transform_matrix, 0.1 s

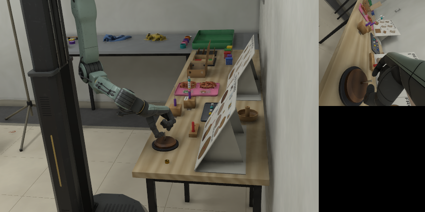R 418 -140 857, 42 -11 -90, 49 86 13, 15, tips 22 32 129, 23 81 130, 8 52 89, -13 48 80. Camera 667 -1636 1621, -17 91 -39, 99 15 -6
matrix: -0.763 0.488 0.424 0.418 0.493 0.863 -0.108 -0.140 -0.419 0.127 -0.899 0.857; gripper: 0.015; thumb: 0.022 0.032 0.129; index: 0.023 0.081 0.130; middle: 0.008 0.052 0.089; ring: -0.013 0.048 0.080

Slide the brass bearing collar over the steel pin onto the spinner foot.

matrix: -0.755 0.503 0.421 0.418 0.510 0.854 -0.108 -0.140 -0.413 0.133 -0.901 0.876; thumb: 0.022 0.033 0.129; ring: -0.013 0.049 0.080
